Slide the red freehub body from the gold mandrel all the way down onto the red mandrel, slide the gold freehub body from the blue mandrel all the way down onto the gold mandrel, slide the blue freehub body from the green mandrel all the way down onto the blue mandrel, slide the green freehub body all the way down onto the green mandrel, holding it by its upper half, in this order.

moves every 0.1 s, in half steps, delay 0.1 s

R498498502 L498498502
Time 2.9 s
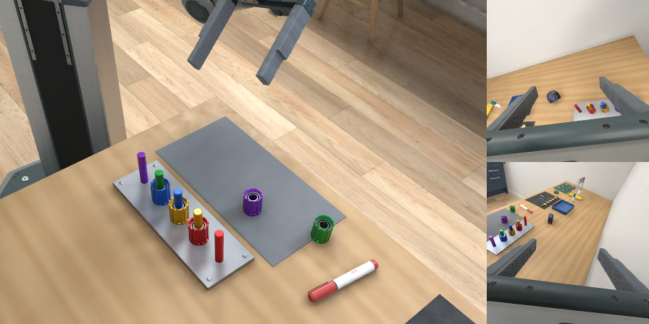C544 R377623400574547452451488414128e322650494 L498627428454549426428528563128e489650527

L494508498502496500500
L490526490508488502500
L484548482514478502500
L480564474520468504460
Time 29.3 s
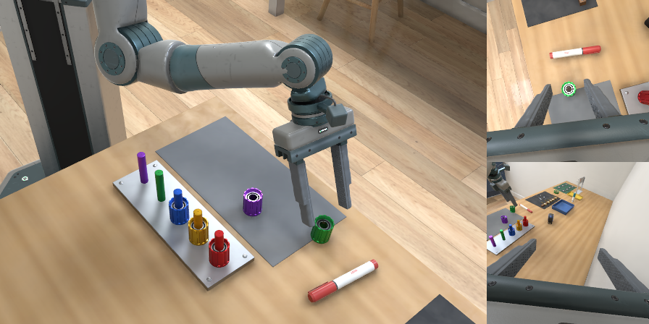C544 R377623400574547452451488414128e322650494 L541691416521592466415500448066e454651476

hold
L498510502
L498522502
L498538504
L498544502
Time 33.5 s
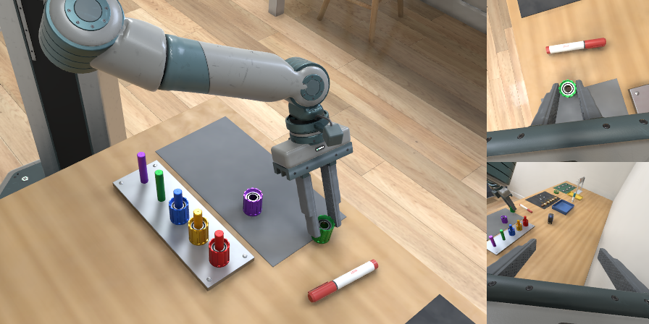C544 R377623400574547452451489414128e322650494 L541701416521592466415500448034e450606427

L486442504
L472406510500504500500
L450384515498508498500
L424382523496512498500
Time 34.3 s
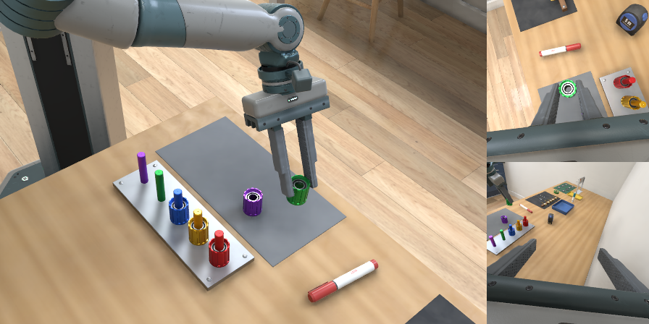C544 R377623400574547452451489414128e322651494 L526678420520590462411500454034e439587418

L350488542492524500500e380518523
L348494544492524498500
L348496544492522498500
L348498546494522498500e380504537
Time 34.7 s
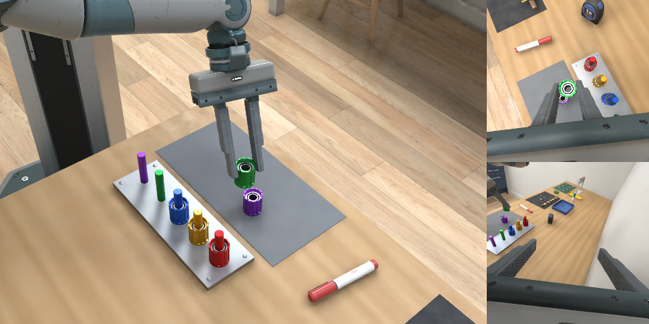C544 R377623400574547452451489414128e322650494 L501675426515589456405500467034e416589422

L352500544494520498500e384496539
L364504541494518498500
L382510535496514500500
L414518527
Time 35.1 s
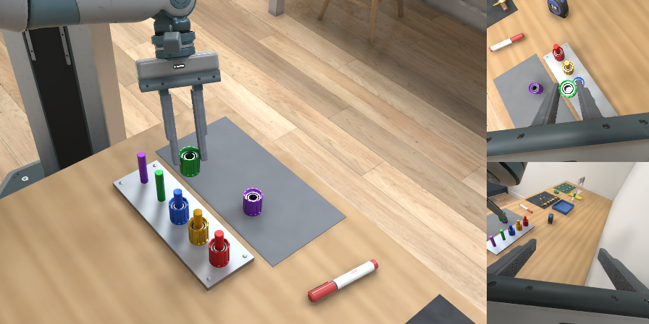C544 R377623400574547452451489414128e322650494 L478676433512587452403501477034e398590429

L444522519
L472518512
hold
hold
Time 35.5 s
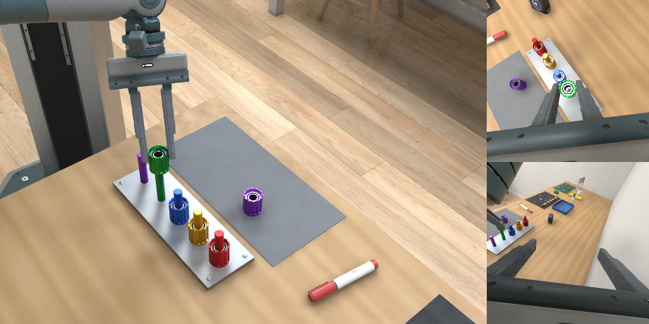C544 R376623400574547452451489414128e322650494 L469679435510587451402500480034e392591432

hold
hold
L500504502
L500510502
L502518502
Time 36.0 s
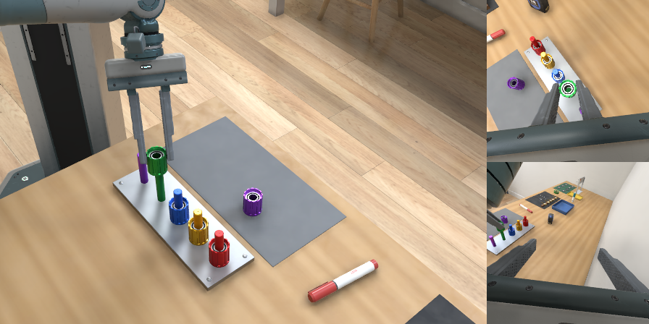C544 R377623400574547452451489414128e322650494 L468679435510587451402500480034e392591432

L500520502
L500516504
hold
hold
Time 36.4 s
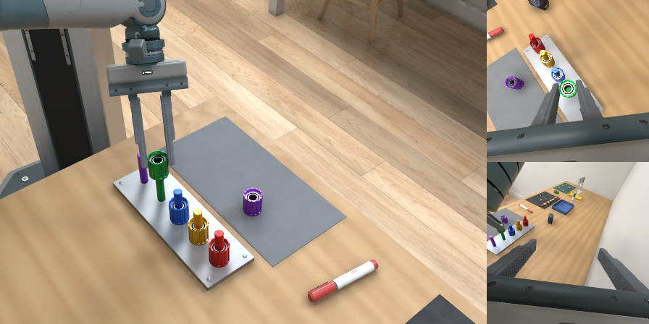C544 R377623400574547452451489414128e322650494 L469682435510587451402500480034e392593433

hold
hold
L498516502
L498536502
L498562502
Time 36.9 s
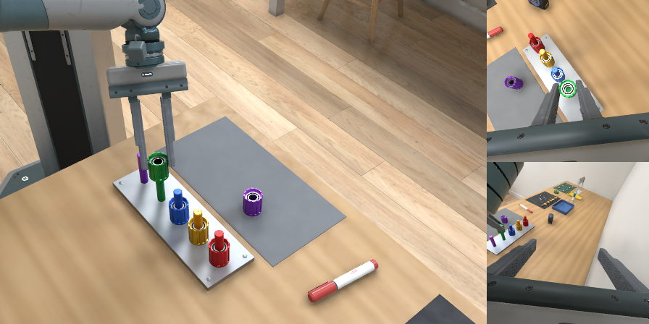C544 R377623400574547452451489414128e322650494 L469684435510587451402500480034e392594434

R500498502 L498576502
L498572502
L498560502
L498538502
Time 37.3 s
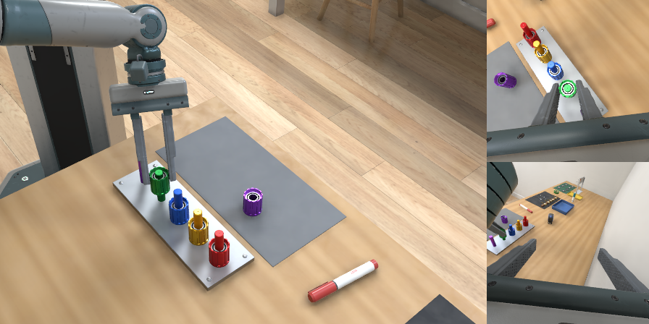C544 R377623400574547452451489414128e322650494 L469695435510586451402500480034e393601436

L498522502500500500515
hold
hold
hold
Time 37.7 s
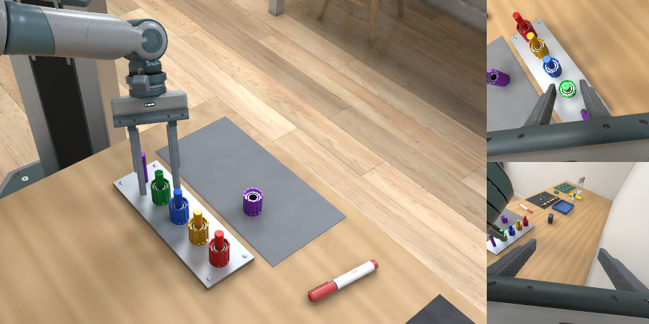C544 R377623400574547452451489414128e322650494 L468699435510587451402500480049e393602437

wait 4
L502498502
hold
hold
L502482502
L500464502
L500434502
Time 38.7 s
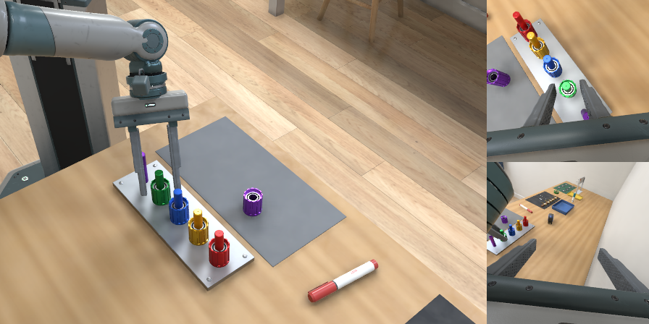C544 R377623400574547452451489414128e322650494 L469698435510587451402500480049e393602437

L498410502500500500531
L500392502
L500386502
L500394502
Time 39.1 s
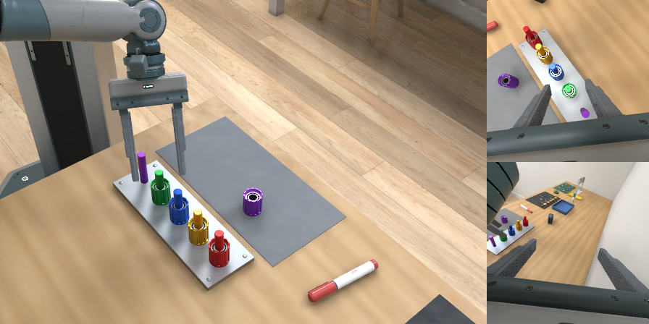C544 R377623400574547452451489414128e322650494 L469684435511587451402501480080e391593433

L500408502
L500428500
L500446502
L500468502
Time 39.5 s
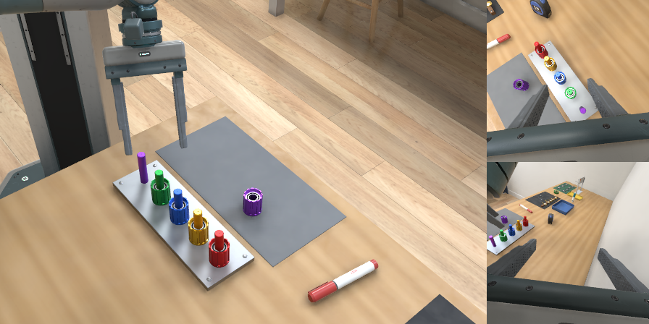C544 R377623400574547452451489414128e322650494 L469672435511587451402501480080e391587431

hold
L500494502
hold
hold
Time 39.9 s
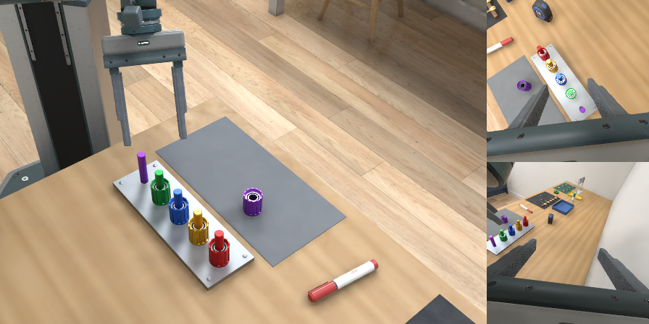C544 R377623400574547452451489414128e322650494 L469668435510587451402501480080e391584430

hold
hold
hold
hold
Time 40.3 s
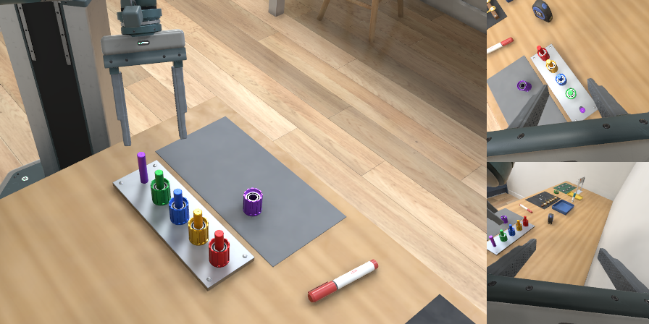C544 R377623400574547452451489414128e322650494 L469668435510587451402500480080e391584430

hold
hold
hold
hold
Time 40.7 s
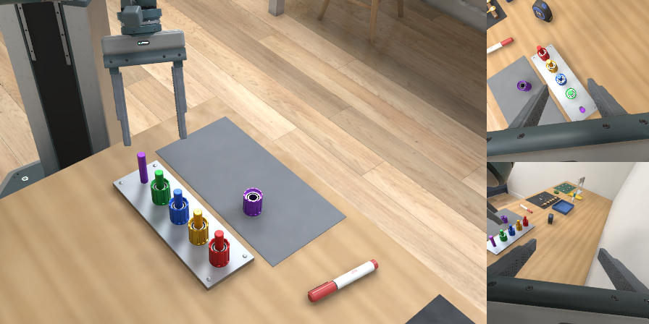C544 R377623400574547452451489414128e322650494 L469668435510587451402500480080e391584430

done
